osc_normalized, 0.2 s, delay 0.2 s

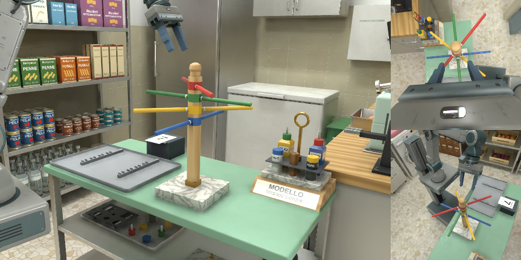R 568 -159 452, 10 -48 -87, -98 -18 -2, 56. Base. Camera -143 -929 482, 69 67 -26, 70 -71 2

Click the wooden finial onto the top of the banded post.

[0.000, 0.000, 0.000, 0.000, 0.000, 0.000, -0.03, 0.000, 0.000, 0.000]
